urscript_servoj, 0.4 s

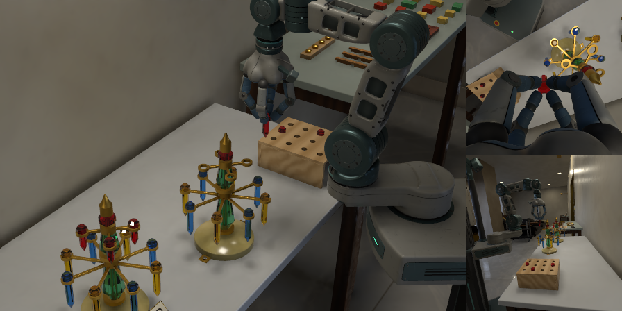R joints -1 33 -21 116 2 85 -18, 416 -122 338, 0 0 -100, 96 -29 0, 18, tips 0 -19 157, 18 0 157, 0 18 157, -18 0 157. Torso joints 579. Base. Camera 561 1347 1142, -4 -85 -53, -100 4 2
servoj([-0.0152, 0.5791, -0.3676, 2.0250, 0.0412, 1.4863, -0.3073])
rq_move(227)
set_thumb([0.000, -0.019, 0.157])
set_index([0.018, 0.000, 0.157])
set_middle([0.000, 0.018, 0.157])
set_ring([-0.018, 0.000, 0.157])
set_torso([0.579])
set_base([0.000, 0.000, 0.0000])

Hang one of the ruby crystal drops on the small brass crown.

servoj([-0.2379, 0.5635, -0.2146, 1.8793, -0.0181, 1.4798, 0.2249])
rq_move(250)
set_thumb([0.000, -0.016, 0.155])
set_index([0.010, 0.000, 0.153])
set_middle([0.000, 0.009, 0.154])
set_ring([-0.010, 0.000, 0.153])
